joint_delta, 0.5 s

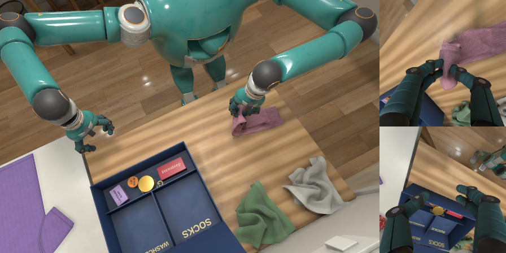R joints 101 121 -68 115 112 -91 -105, 370 -461 189, -1 1 -100, -58 82 1, 52, tips 0 -35 145, 12 34 147, -12 34 147. L joints 113 48 -71 109 -78 83 143, 420 0 113, -11 -17 -98, 52 83 -20, 9, tips 0 22 146, 12 -4 147, -12 -4 147. Torso joints 383. Base. Camera 719 -216 852, -39 5 -92, 34 94 -9

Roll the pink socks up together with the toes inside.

Rt500500500i500500500m500500500 L502408509437510483457492t500490497i500506497m500507497
